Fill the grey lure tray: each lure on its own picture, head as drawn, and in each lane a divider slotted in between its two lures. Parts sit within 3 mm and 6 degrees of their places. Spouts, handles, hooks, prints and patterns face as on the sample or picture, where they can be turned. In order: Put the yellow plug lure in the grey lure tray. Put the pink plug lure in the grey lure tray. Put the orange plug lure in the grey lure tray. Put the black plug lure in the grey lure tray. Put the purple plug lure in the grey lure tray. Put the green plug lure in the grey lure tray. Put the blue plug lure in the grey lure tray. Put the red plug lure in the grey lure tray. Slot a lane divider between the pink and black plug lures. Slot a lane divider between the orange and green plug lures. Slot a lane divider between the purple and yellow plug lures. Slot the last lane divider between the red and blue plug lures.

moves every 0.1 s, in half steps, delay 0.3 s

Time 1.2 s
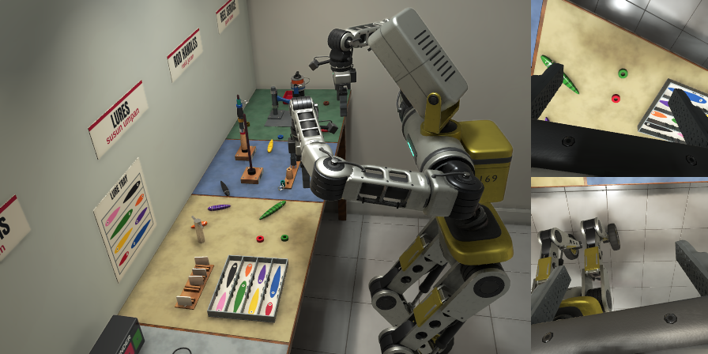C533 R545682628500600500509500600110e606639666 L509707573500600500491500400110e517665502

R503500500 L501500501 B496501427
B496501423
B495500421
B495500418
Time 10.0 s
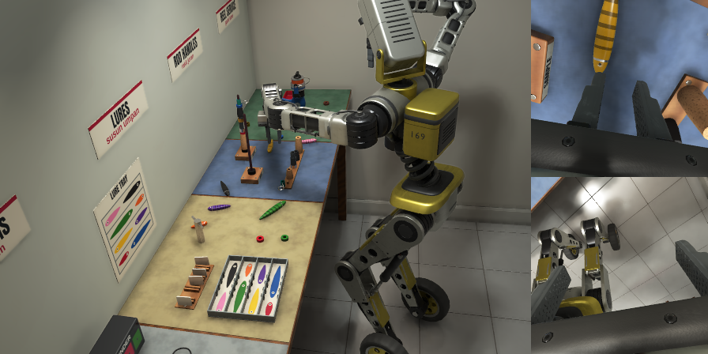C533 R586682717500600500562500578110e658639715 L480750699496600501599504488030e491686628

L482522505503500524500
L486526504501500515500
L489526501
L494520500
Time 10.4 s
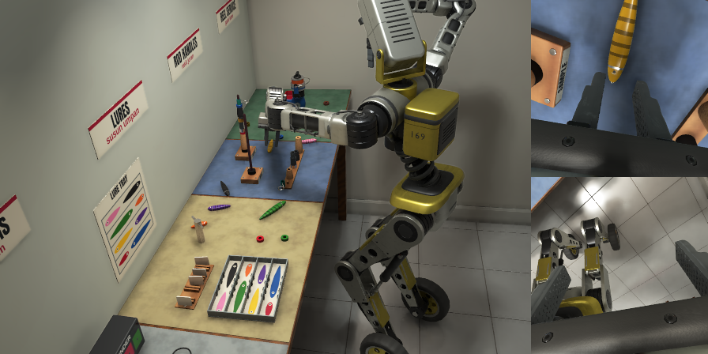C533 R586682717500600500562500578110e658639715 L477754699481598503597520487030e491686627

L496516501
hold
hold
hold
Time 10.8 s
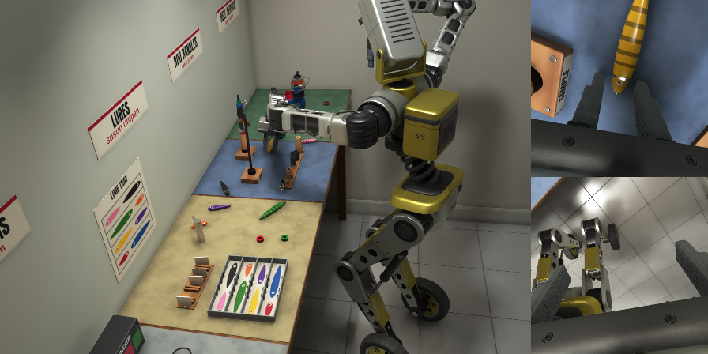C533 R586682717500600500562500578110e658639715 L475759700478598503597522487030e492688628

L500500500500500500482
L500500500
hold
hold
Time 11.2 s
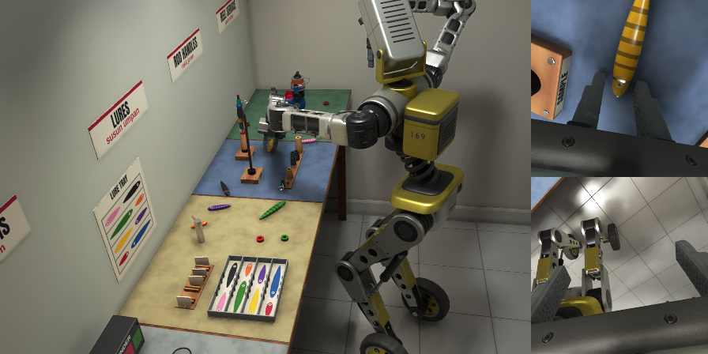C533 R586682717500600500562500578110e658639715 L475759700478598503597522487017e492689628

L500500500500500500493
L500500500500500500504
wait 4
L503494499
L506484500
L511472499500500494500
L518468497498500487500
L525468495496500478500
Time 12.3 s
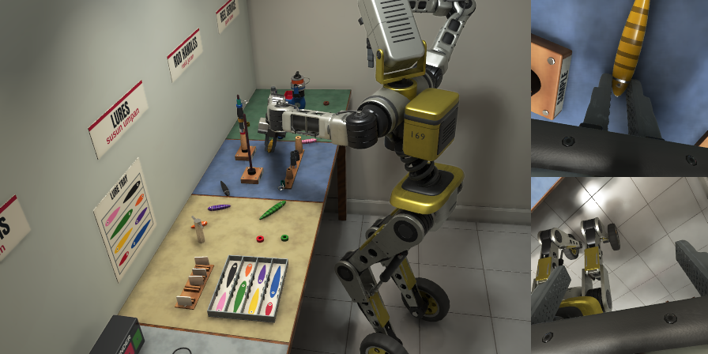C533 R586682717500600500562500578110e658639715 L476757700478598503597522487017e492688628

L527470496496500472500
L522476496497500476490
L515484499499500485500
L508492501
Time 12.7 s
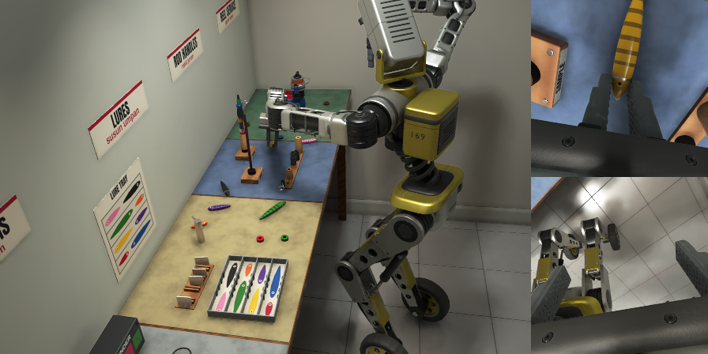C533 R586682717500600500562500578110e658639715 L480751699490599501599510487018e491685627

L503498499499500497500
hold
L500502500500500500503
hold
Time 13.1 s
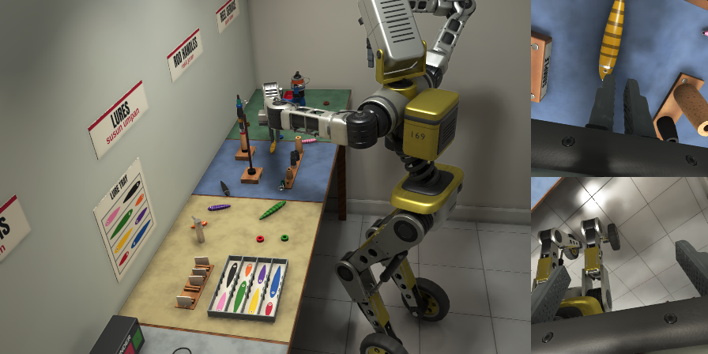C533 R586682717500600500562500578110e658639715 L482748699500600501599500487011e491685627

L500500500500500500519
L497500497
L491498495
L487502494
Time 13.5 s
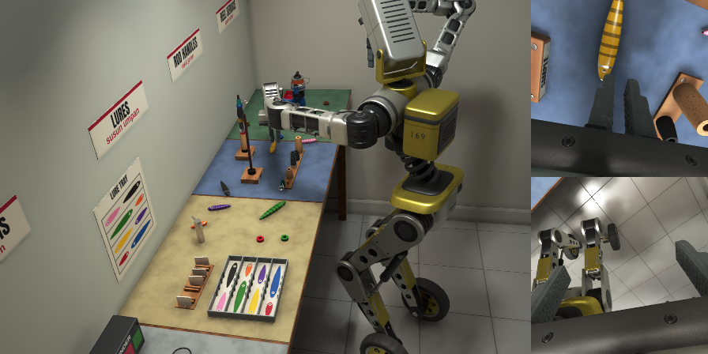C533 R586682717500600500562500578110e658639715 L482749699500600500599500487027e491685627

L491506495
L495506496500502500500
hold
hold
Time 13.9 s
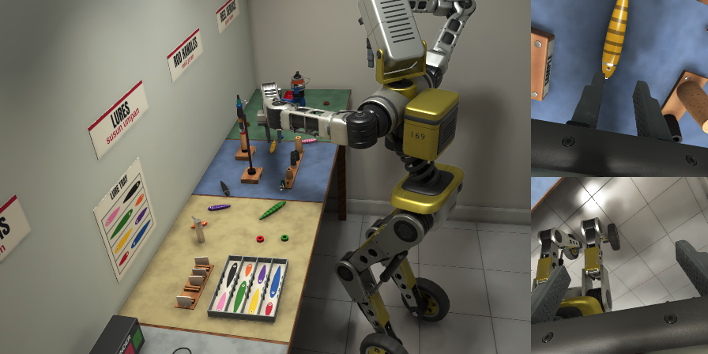C533 R586682717500600500562500578110e658639715 L481749698500600500599500487031e491686626

L500502500
L498504499499500502500
L497508501501500504500
L496516501499500508500
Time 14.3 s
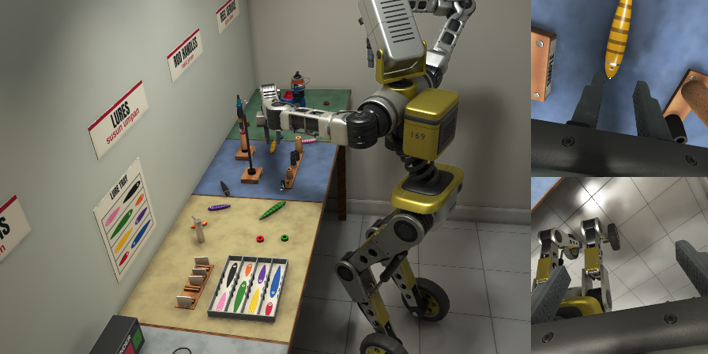C533 R586682717500600500562500578110e658639715 L480749697500600500599500486031e490686626

L492522499501500511500
L491526501501500509500
L493526502501500509500
L496526501
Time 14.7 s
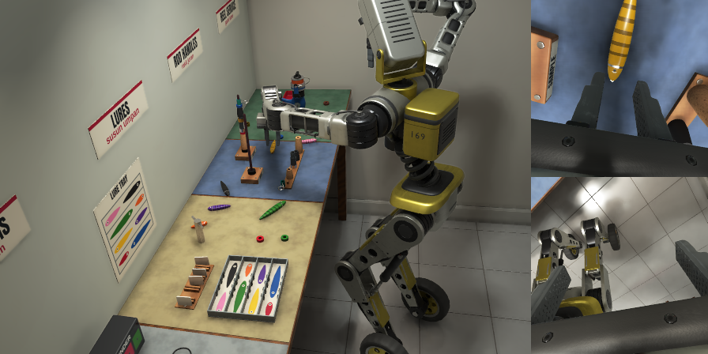C533 R586682717500600500562500578110e658639715 L479753697494600501599506486031e491687626

L498522499
L498518499
L499512502
L500508500
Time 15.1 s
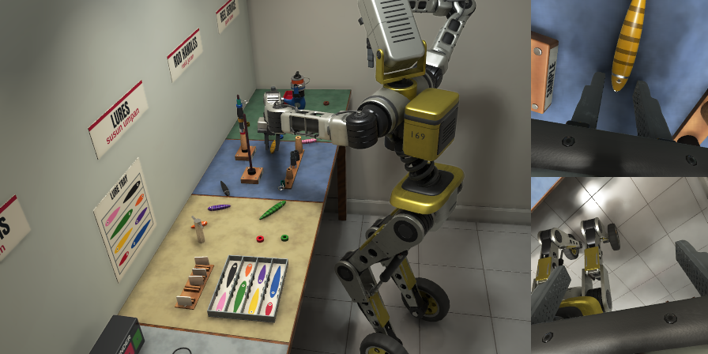C533 R586682717500600500562500578110e658639715 L478758697491600501599509486031e491689627

hold
L498500499
hold
L500498500500498500481
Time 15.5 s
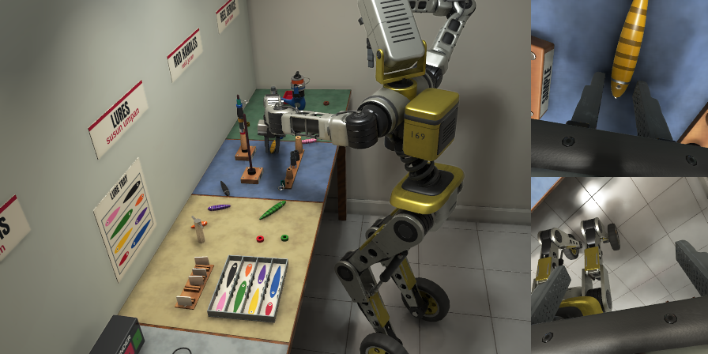C533 R586682717500600500562500578110e658639715 L478760698491600501599509486031e492690627

hold
L500500500500500500500
hold
L500500500500500500493
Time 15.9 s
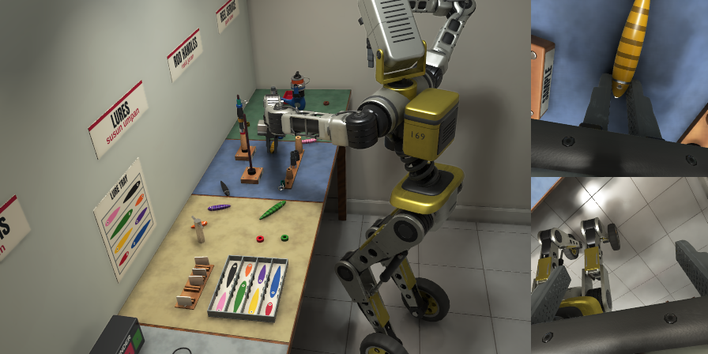C533 R586682717500600500562500578110e658639715 L478760698491600501599509487017e492690627

L500500500500500500504
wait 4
L502494501
L502488501
L503476499
L504468499499502497500
L510464501499502491500
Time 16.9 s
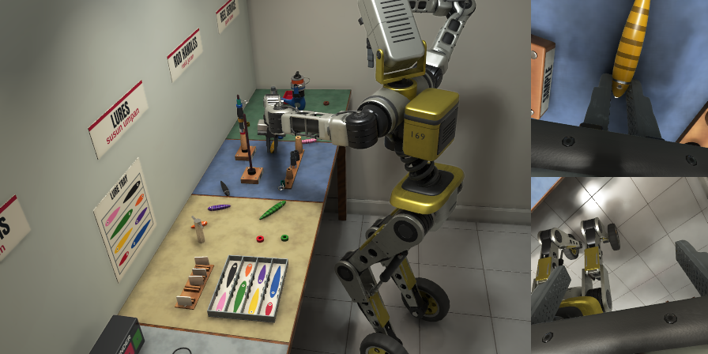C533 R586682717500600500562500578110e658639715 L478758698491600501599509487017e491689627

L513468500498500487500
L511474497500500487500
L507482498499500491500
L504490499
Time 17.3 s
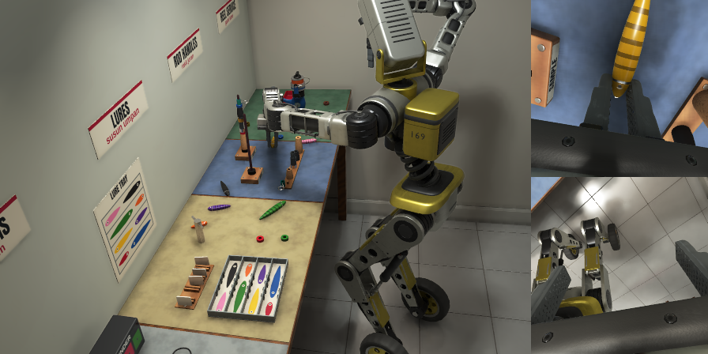C533 R587682717500600500562500578110e658639715 L480751698496600500599504486017e491686627

hold
hold
hold
L500484500502500501500
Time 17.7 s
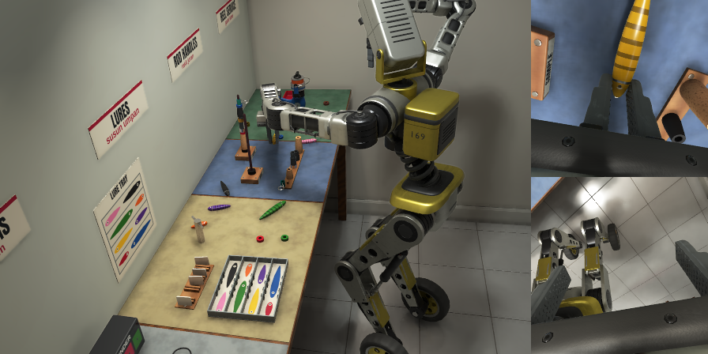C533 R586682717500600500562500578110e658639715 L481749697500600499599500486017e491685627

L500466500
L506436495
L515418486
L533422468
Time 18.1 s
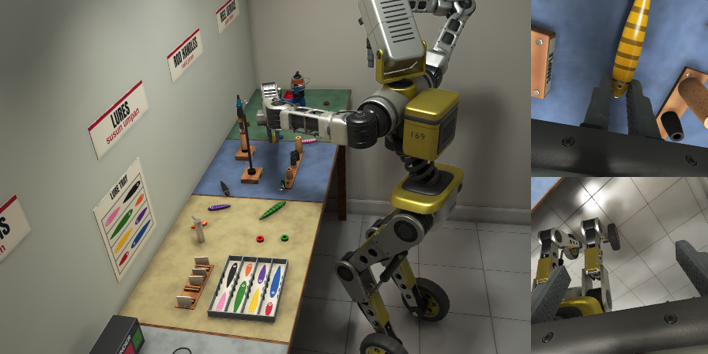C533 R586682717500600500562500578110e658639715 L481745697500600500599500486017e490684626

L549444446
L546470422
L533490403499502497500
L517500392499502497500
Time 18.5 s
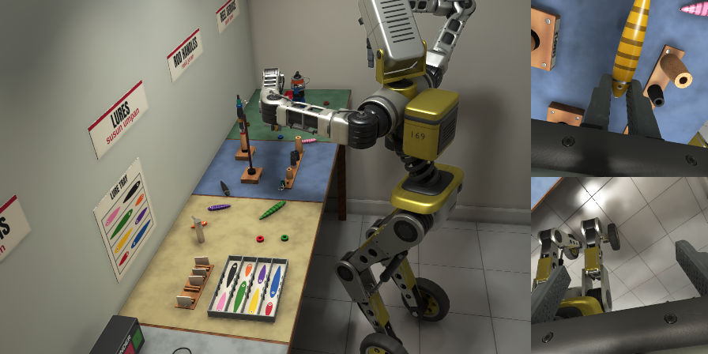C533 R587682717500600500562500578110e658639715 L487730691499600501599501486017e485675618

L508502389
L501502389
L498502388
L495502389
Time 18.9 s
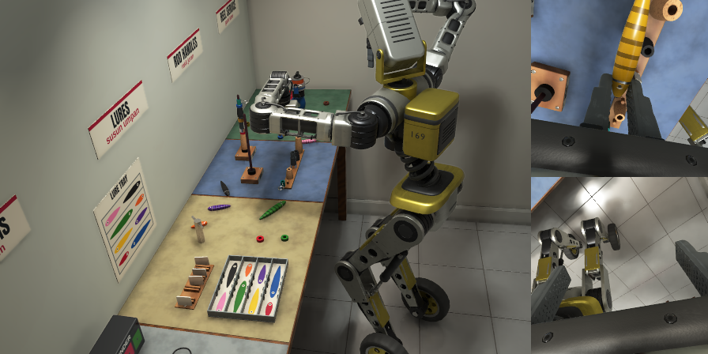C533 R586682717500600500562500578110e658639715 L492729666500600501599501485017e477675598

L493502389498502499500
L491502388
L491502388
L489502389e530504384
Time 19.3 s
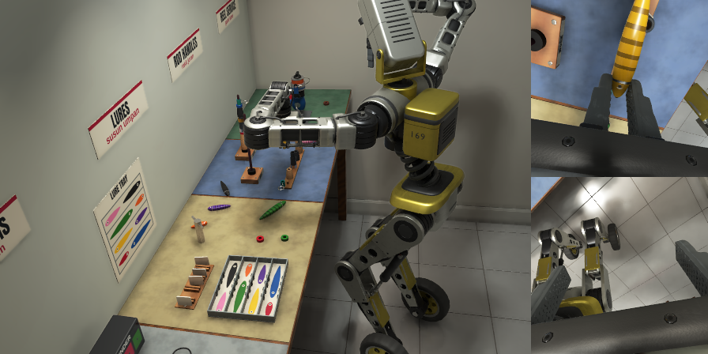C533 R586682717499600500562500578110e658639715 L491729645500600501599500484017e475675575

L488502391e541504383
L486500391e553506385
L486500391498502499500
L486500391
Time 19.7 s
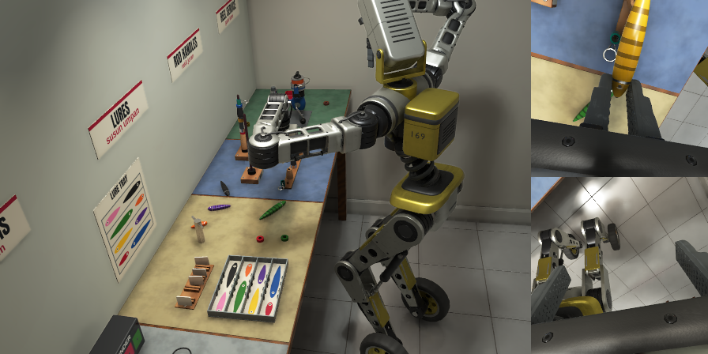C533 R586682717500600500562500578110e658639715 L489729622500600501599500484017e481677550

L484502390
L482502390500500500500
L482500391
L482500391
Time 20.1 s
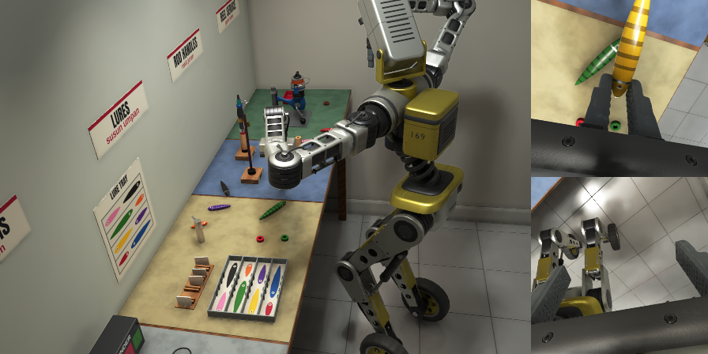C533 R586682717500600500562500578110e658639715 L485729595500600501599500483017e497679527

L480500391e596518449
L480500391498502499500e588520461
L479500393
L477500394
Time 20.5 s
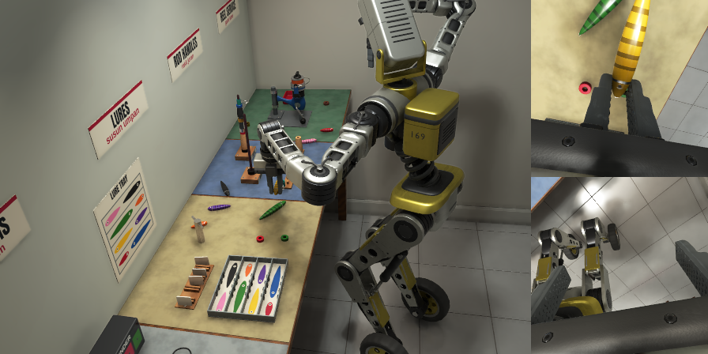C533 R586682717500600500562500578110e658639715 L482729575500600501599500483017e518682513

L477502392
L476500392499502502500e552508489
L476500392e542508492
L475502393e524504497
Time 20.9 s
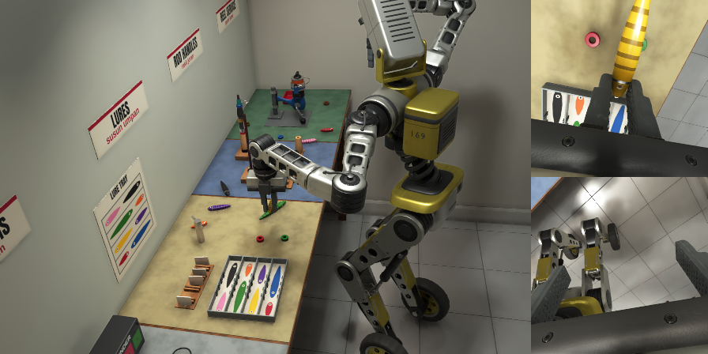C533 R587682717500600500562500578110e658638716 L477729552501600501598499482017e534684508

L475504393e515502499
L475506393
L474510395
L474516395
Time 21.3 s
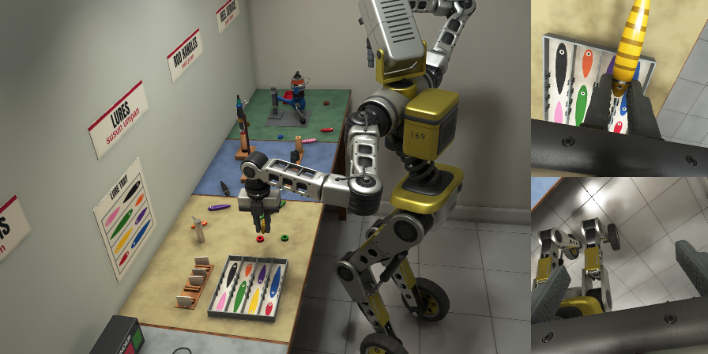C533 R586682717500600500562500578110e658639715 L472730529500600501598500481017e540685507

L474524397498502499500e482504503
L475536400
L477546407
L480560423
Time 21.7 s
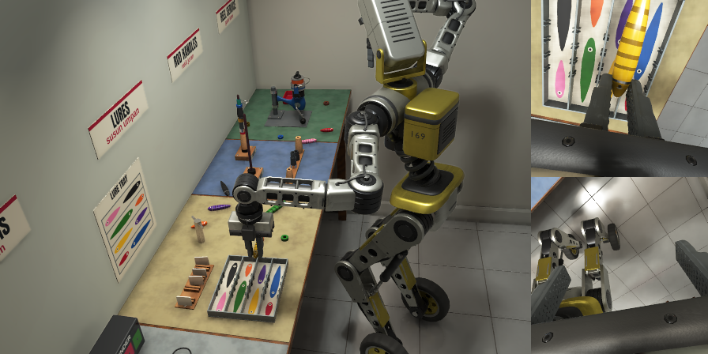C533 R587682717499600500562500578110e658639715 L466734503501600501598500481017e539684507

L483572442499502502500
L487564467e477518507
L493544487
L496520499
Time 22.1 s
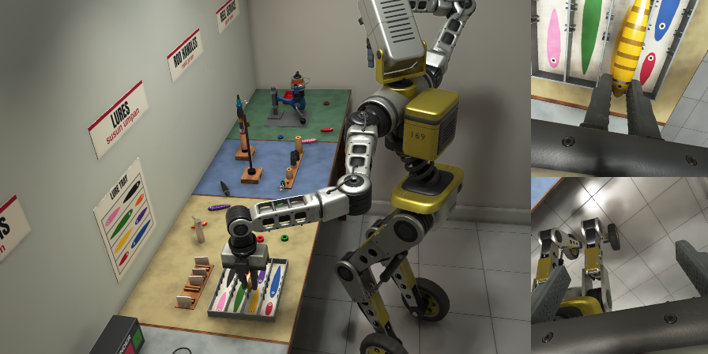C533 R586682717499600500562500578110e658639715 L463748488501600501598500480017e532685508

L499506502
hold
hold
L501506496500498500500
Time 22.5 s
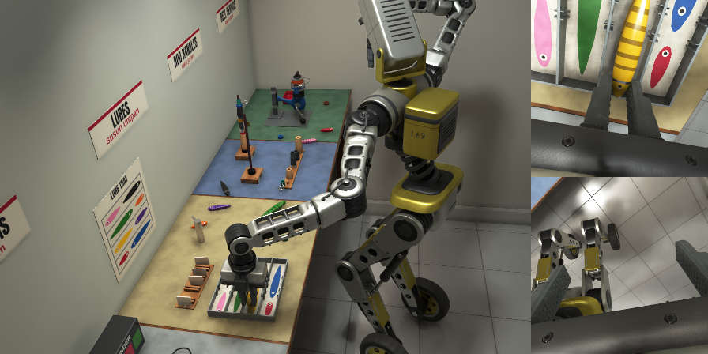C533 R586682717500600500562500578110e658638716 L462752487500600501598500480017e530687509

L502512494498498499500
L501520496
L500526500
L500526500
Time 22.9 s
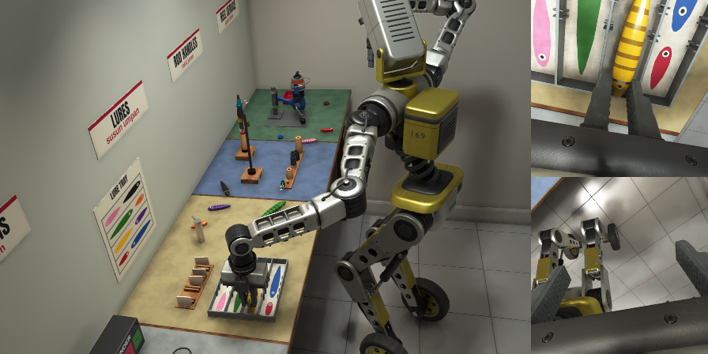C533 R586682717500600500562500578110e658638716 L463753487500600500598500481017e530688509

L500520500
L500512500
hold
hold
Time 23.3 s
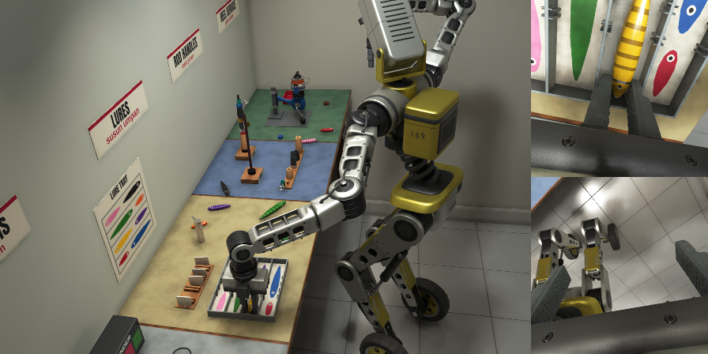C533 R586682717500600500562500578110e658638716 L463758486500600500598500481017e530689509

L498500499500500500510
L498500499500500500503
L500498500
L499484502
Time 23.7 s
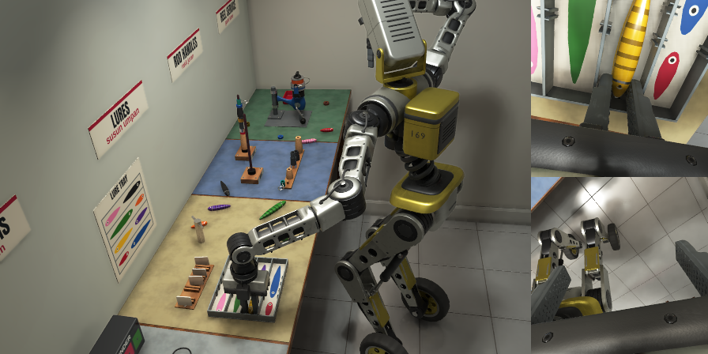C533 R586682717500600500562500578110e658638716 L463759486500600500598500481024e529689509

L500470500
L500462500
L502460501e511494497
L502452507500504500500e509496497
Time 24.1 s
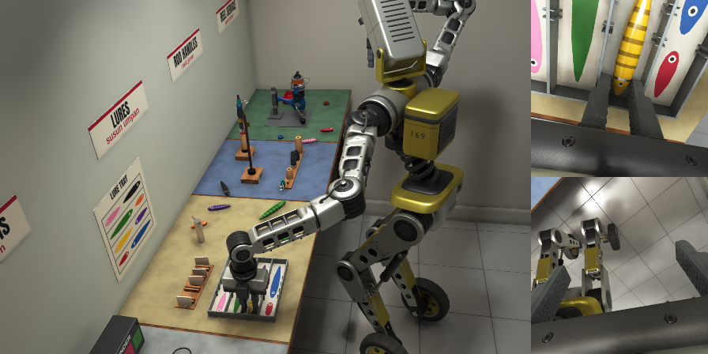C533 R586682717500600500562500578110e658638716 L462755487500600500598500481020e530688509

L505442516500508500511e518490495
L508430540502512501500e527484494
L515426566500516500500e530488493
L519432586500518500500e527490494
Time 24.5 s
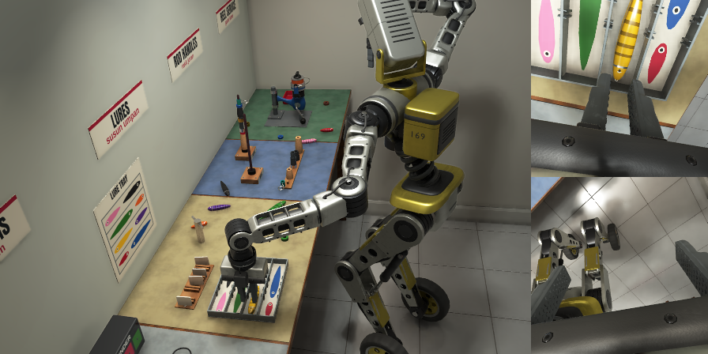C533 R586682717500600500562500578110e658638715 L463745488500600500598500478026e532686508

L522448595501518498500e527494496
L524460602501516498500e518498497
L523468606500516500500e513490498
L524474610502518501500e507478498
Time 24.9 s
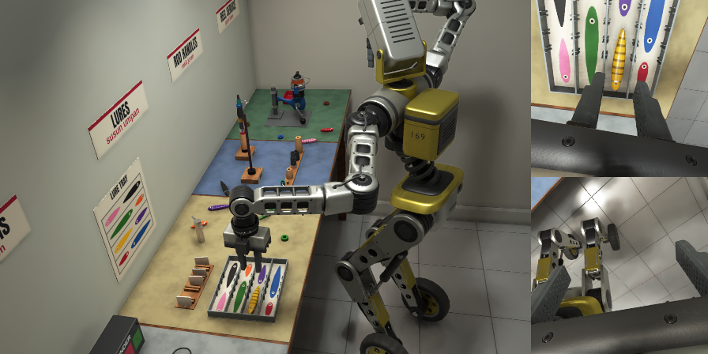C533 R586682717500600500562500578110e658639715 L467731505499600500594500466031e539684507

L526478611503518499500e494480500
L526482611503518499500e485492501
L523486612503518499500e473500504
L525488613503518499500e462502507
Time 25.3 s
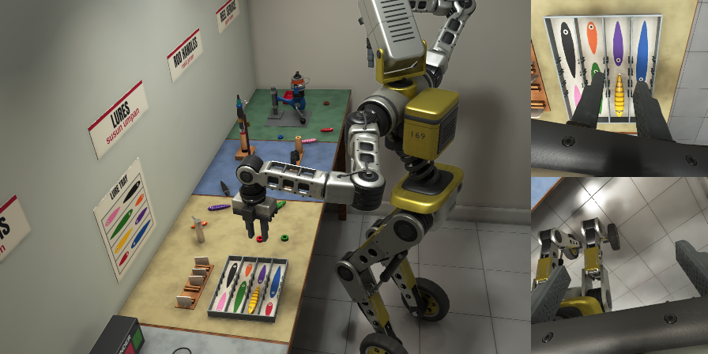C533 R587682717500600500562500578110e658639715 L472724528499600499589500454031e540680506

L525490615501518498500e451500508
L525492613501516498500e441498513
L524494610502516501500e433498519
L524494610502518501500
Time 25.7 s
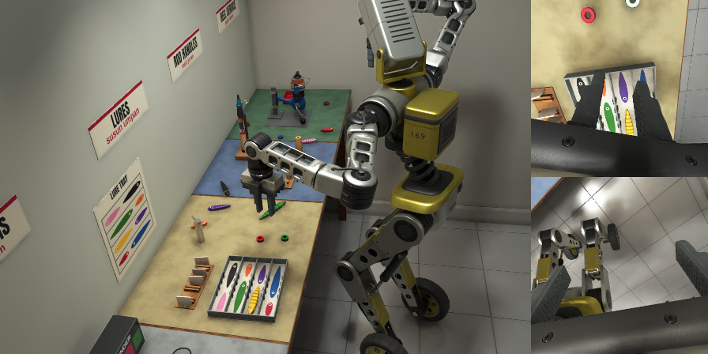C533 R587682717500600500562500578110e658639715 L478721554500600499581500442031e533680508

L525494613503518499500
L525496613501518498500
L526498611500518500500
L524498610502516501500
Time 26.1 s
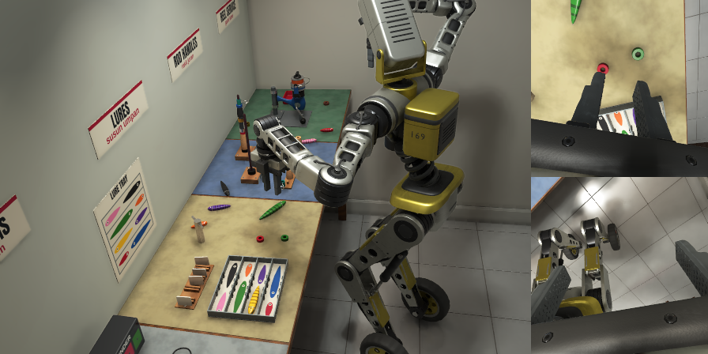C533 R587682717500600500562500578110e658639715 L483720575499600500574500433031e517679513

L524500610503516499500
L524500610501518498500e411494596
L524502610500518500500e420488607
L525502613502518501500
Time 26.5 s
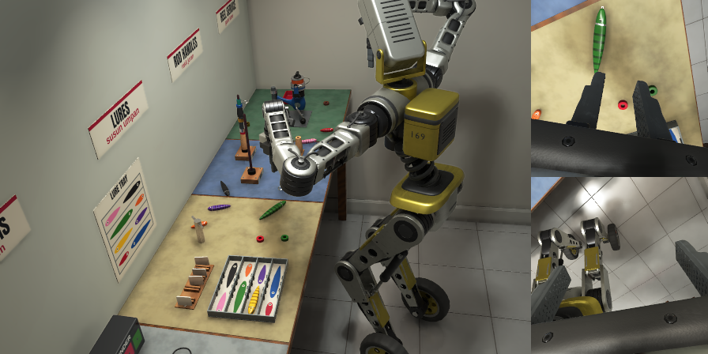C533 R586682717500600500562500578110e658639715 L488720599500600500565500424031e495679529

L525502613502518501500
L526502611500518500500
L526506611500518500500
L526508611502518501500
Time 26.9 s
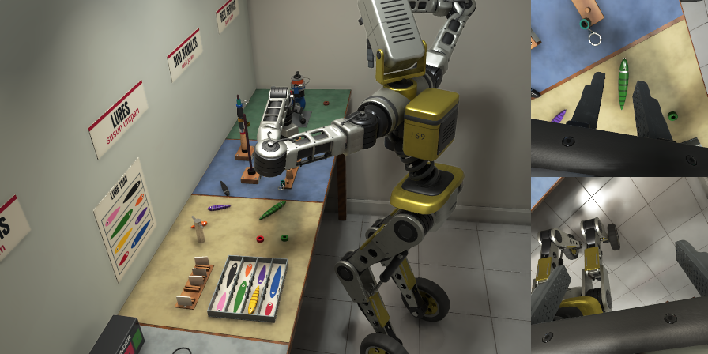C533 R586682717500600500562500578110e658639715 L493720623500600500555500416031e480677553

L524508610502516501500
L524510610503516499500e501496616
L524512610503518499500
L524512610502518501500
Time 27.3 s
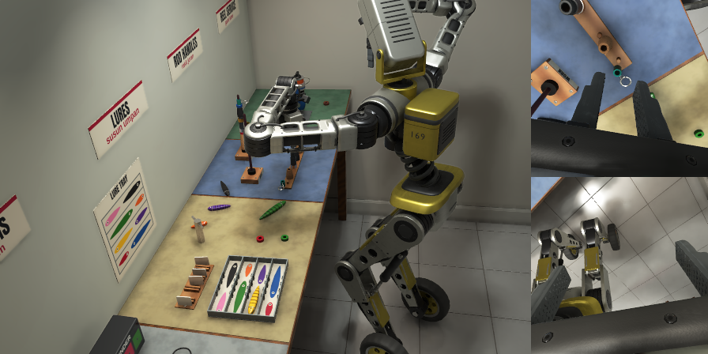C533 R586682717500600500562500578110e658639715 L499721647500600499544500410031e475677580

L524516608500518500500
L524520608500518500500
L524524608502518501500
L523528608502518501500
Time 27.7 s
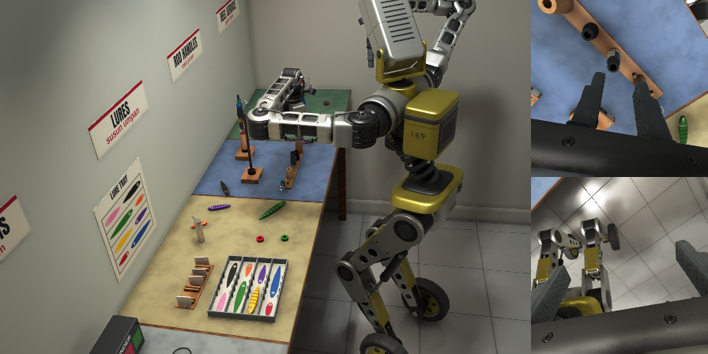C533 R586682717500600500562500578110e658638715 L504724670500600499532499405031e478677604

L521532605502516501500
L520542603502516501500
L520554596502514501500
L516568583502512501500
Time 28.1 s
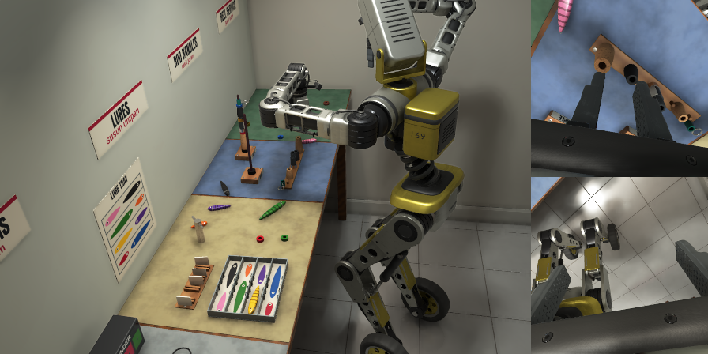C533 R586682717500600500562500578110e658638715 L509730693500600499520499402031e489679624

L511576564502508501500
L505564537502506501500
L500544515
L496524505
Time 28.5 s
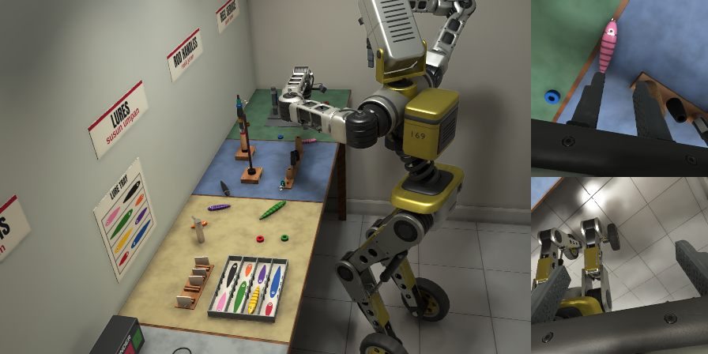C533 R587682717500600500562500578110e658638715 L513743711500600499511499401031e504685640

hold
hold
hold
L499514497
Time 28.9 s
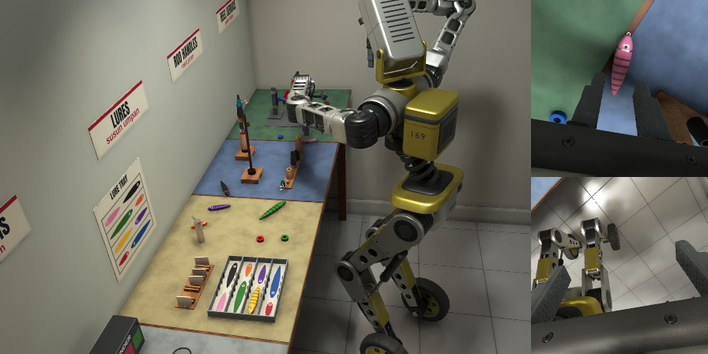C533 R586682717500600500562500578110e658638715 L514750713500600500510500400031e507688642

L501526498
L501536498
L502536501502500501500
L502532501
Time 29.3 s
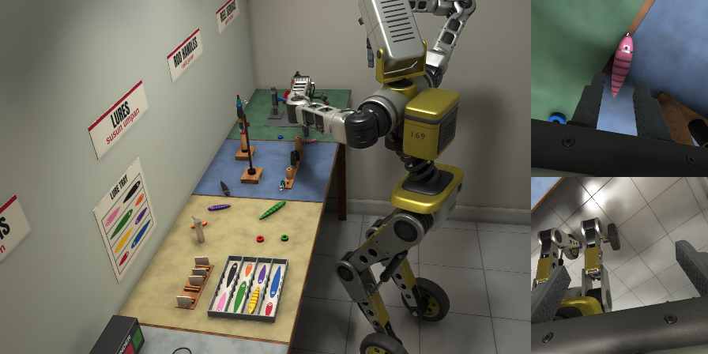C533 R586682717500600500562500578110e658639715 L514752713500600500510500400031e507690641

L500524500
L498516499
L500508500
L500502500
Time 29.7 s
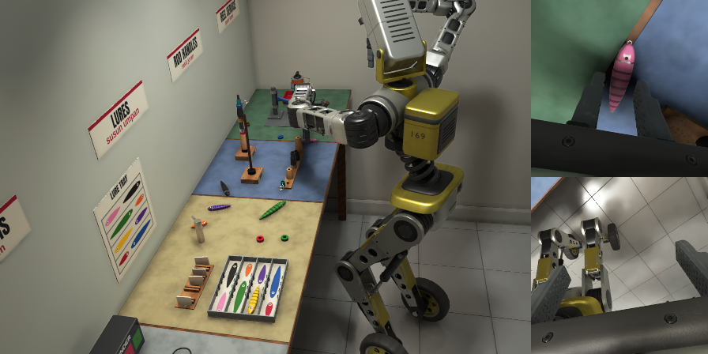C533 R586682717500600500562500578110e658639715 L514759713500600501510501400031e508693641

hold
L500500500500500500482
hold
hold
